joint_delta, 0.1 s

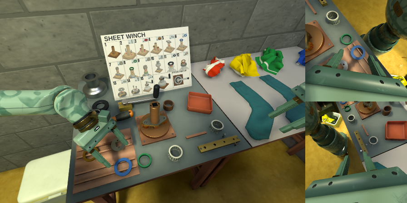R joints 105 73 -97 94 -83 96 -111, 466 -332 955, -10 57 -82, 99 17 0, 41. L joints 96 58 -108 118 -83 62 -87, 373 145 853, -26 -55 -79, -90 43 -1, 74. Torso joints 260. Base. Head 6 46. Camera 179 8 1296, 70 7 -72, 10 -100 0

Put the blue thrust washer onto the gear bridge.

L485490487508482490499500 E501500
